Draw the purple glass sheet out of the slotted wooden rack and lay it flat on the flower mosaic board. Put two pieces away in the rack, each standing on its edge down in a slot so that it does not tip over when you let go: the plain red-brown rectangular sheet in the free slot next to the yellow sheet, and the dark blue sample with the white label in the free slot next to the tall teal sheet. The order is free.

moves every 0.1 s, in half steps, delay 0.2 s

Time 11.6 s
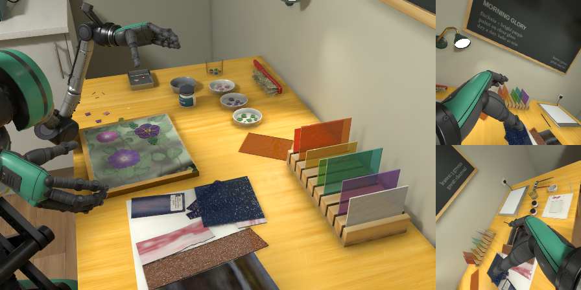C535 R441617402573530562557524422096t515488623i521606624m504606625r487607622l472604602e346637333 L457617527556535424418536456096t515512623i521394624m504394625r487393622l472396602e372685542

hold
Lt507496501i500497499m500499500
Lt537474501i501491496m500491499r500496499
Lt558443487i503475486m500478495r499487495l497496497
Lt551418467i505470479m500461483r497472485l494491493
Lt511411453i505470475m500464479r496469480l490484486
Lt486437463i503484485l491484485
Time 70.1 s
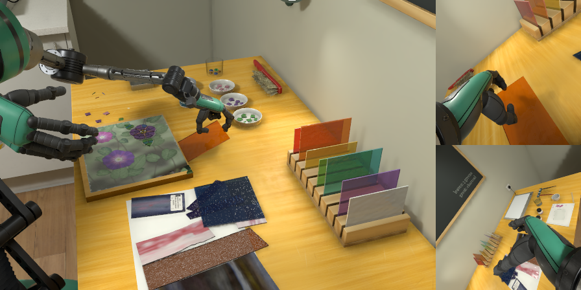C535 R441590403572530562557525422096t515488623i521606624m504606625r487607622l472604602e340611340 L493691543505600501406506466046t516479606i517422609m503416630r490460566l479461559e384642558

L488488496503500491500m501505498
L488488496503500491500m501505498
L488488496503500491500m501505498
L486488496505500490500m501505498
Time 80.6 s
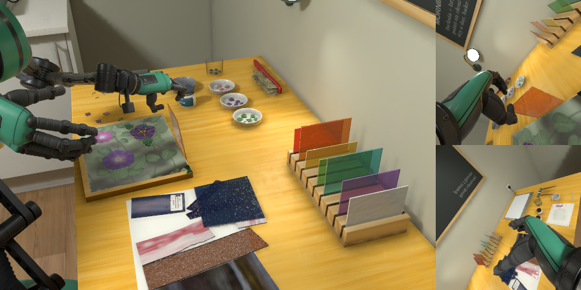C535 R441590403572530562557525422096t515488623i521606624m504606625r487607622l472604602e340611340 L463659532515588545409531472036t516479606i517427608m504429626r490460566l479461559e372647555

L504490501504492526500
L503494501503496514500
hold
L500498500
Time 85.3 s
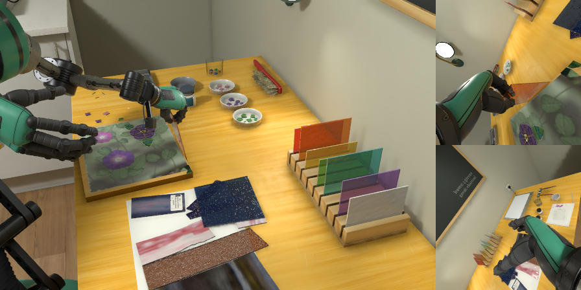C535 R441590403572530562557525422096t515488623i521606624m504606625r487607622l472604602e340611340 L464672532489586549406507466001t515463625i524446626m506447626r490460566l479461560e381648554

Lt504468484i496514493m499514491l501500497
Lt504470485i496514493r500500497
Lt504470485i496516493m500515491r500500497l501499497
L500494500
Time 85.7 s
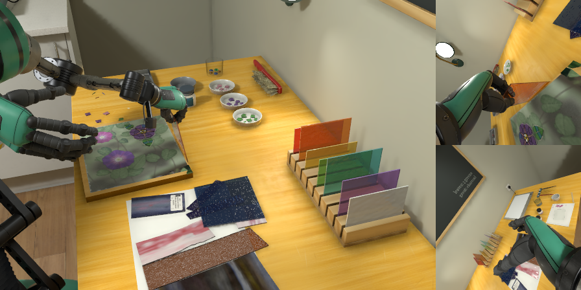C535 R441590403572530562557525422096t515488623i521606624m504606625r487607622l472604602e340611340 L464673532489586549406507466000t515460624i524447625m505448625r490460564l479461557e381648554

L500488500r500500497
L503474501t504471486i500518492m501514492r500500497l500500498
L505460503
L507448502t503471486r500499497l500500498
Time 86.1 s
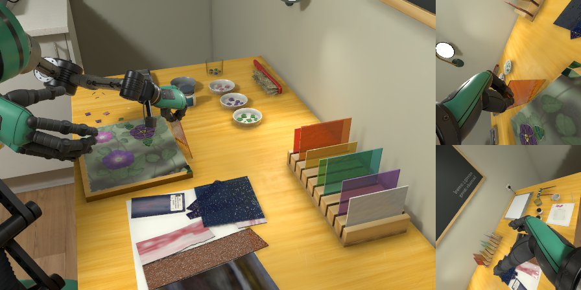C535 R441590403572530562557525422096t515488623i521606624m504606625r487607622l472604602e340611340 L464671532488586549406507466000t515459624i519446626m504449625r491460560l479460554e382647554

L508444499501502502500t501471485i503519491m500512493l500499498
L518444490502508499500
L528448476506518498500t500471486r499499499
L540448461509530497500i499517492l500499499
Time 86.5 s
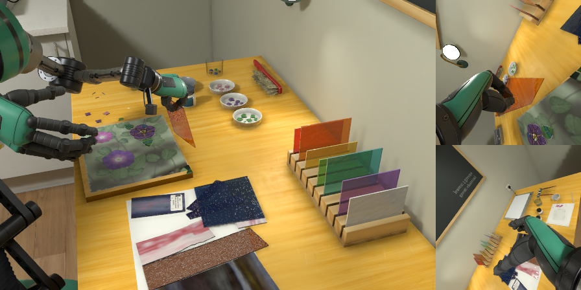C535 R441590403572530562557525422096t515488623i521606624m504606625r487607622l472604602e340611340 L466660532489586549406506467000t516459624i519446626m505450625r491459557l479460552e388645553

L551448451509540497500e546466506
L556448448509544497500t499471485i498515493r500498499e546462506
L556450446511546496500
L556450446511546496500i495513494m501515491
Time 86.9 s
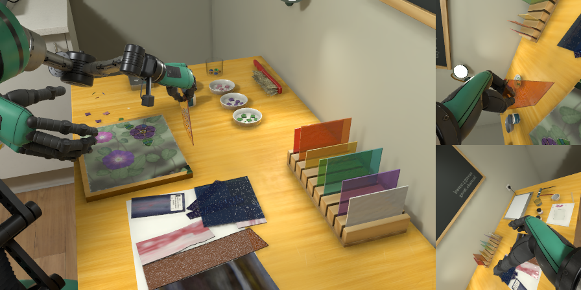C535 R441590403572530562557525422096t515488623i521606624m504606625r487607622l472604602e340611340 L474650525501584555401509487000t516460624i524448625m504449625r490458556l478458551e395640554

L558450445511546494500
L558450445509546495500
L558450445509546495500t500471486i497515493
L556450446509546495500
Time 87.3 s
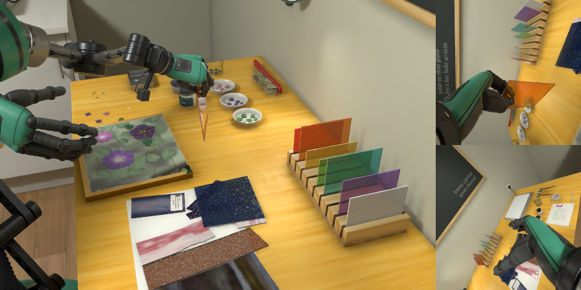C535 R441590403572530562557525422096t515488623i521606624m504606625r487607622l472604602e340611340 L487639514522578559403511521000t515460624i523447625m504449625r490457556l478458551e405633554

L556450446511546494500
L558450447511548494500t500472486i500518492
L558448447509548495500
L558448447509546495500
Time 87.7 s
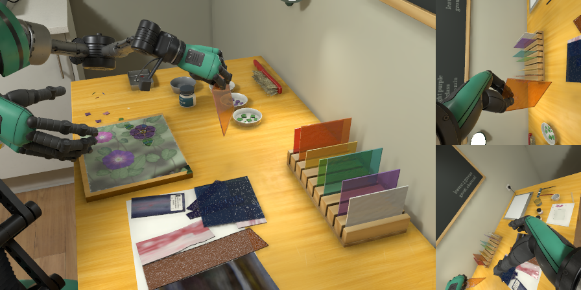C535 R441590403572530562557525422096t515488623i521606624m504606625r487607622l472604602e340611340 L502627500545572553418510557000t515459624i519446625m504449625r490457556l478458551e414626550

L558448447509546495500
L558450447511548494500t499472486i502519491m501513492
L559450449511546494500
L556452452509544495500
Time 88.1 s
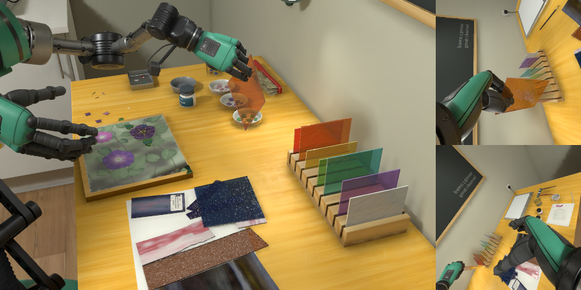C535 R441590403572530562557525422096t515488623i521606624m504606625r487607622l472604602e340611340 L516616489563567540442506581000t515459624i517446625m504450625r490457556l478458551e423623542

L549456456507540496500t497472486i499517492
L532470470505526496500
L515484482503514497500i497514494
Li495507497m501516491
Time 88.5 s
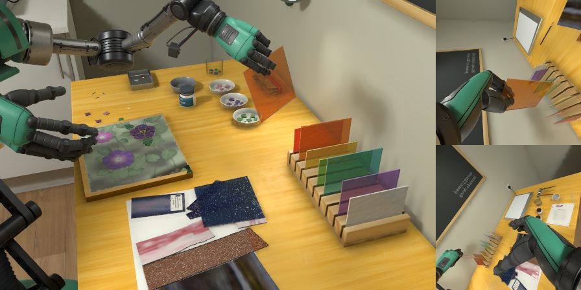C535 R441590403572530562557525422096t515488623i521606624m504606625r487607622l472604602e340611340 L526607480573563526466501594000t515460624i523447625m504449625r490457556l478458551e429619534

L499498498
Lt501471486i497512495m500517490
hold
hold
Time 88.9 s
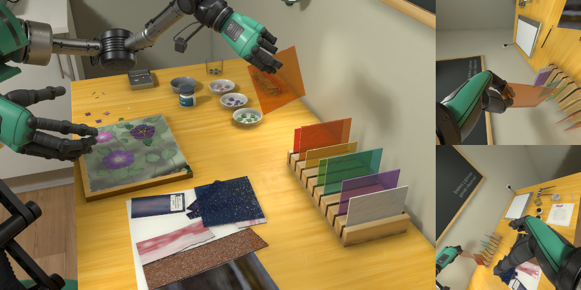C535 R441590403572530562557525422096t515488623i521606624m504606625r487607622l472604602e340611340 L528605477575562523472500596000t512460624i524448625m506447626r490457556l478458551e430618531

R500506500e502510499 L500506500e501510497
R500520500e506524498 L502520499t503471486e503522497
R502532499e509538497 L501534497501502502500e506534500
R503542497501500502500e511546496 L502542499e507544502
